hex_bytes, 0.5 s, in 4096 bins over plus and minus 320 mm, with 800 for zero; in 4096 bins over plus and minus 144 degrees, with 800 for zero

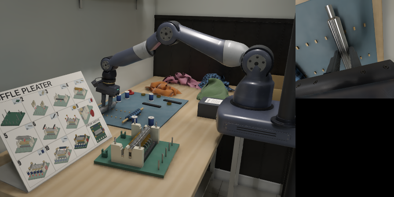R -200 471 1317, -11 99 6, -90 -12 42, 25. Base. Camera 510, 1 31 95, 100 -2 0

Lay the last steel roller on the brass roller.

99D5CE6AE8348057E7FBC800800800
